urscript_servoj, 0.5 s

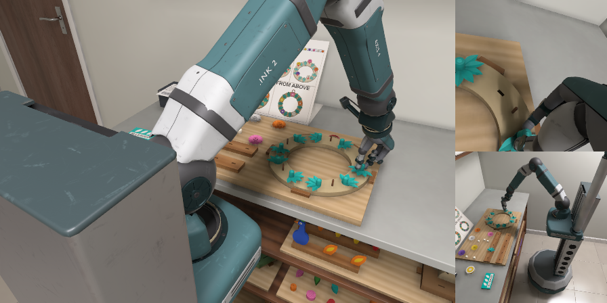R joints 20 42 102 13 23, 598 -170 60, -10 29 -95, 74 -61 -27, 3, tips 15 33 125, 16 59 126, 6 44 66. Torso joints 642. Base. Camera -195 -259 595, 69 46 -56, 54 -84 -3
servoj([0.3537, 0.7404, 1.7726, 0.2277, 0.4090])
rq_move(247)
set_thumb([0.015, 0.033, 0.125])
set_index([0.016, 0.059, 0.126])
set_middle([0.006, 0.044, 0.066])
set_torso([0.642])
set_base([0.000, 0.000, 0.0000])

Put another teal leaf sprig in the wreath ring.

servoj([0.3551, 0.7446, 1.7706, 0.2259, 0.4077])
rq_move(227)
set_thumb([0.015, 0.028, 0.125])
set_index([0.015, 0.065, 0.126])
set_middle([0.006, 0.044, 0.065])
set_base([0.000, 0.000, 0.0003])
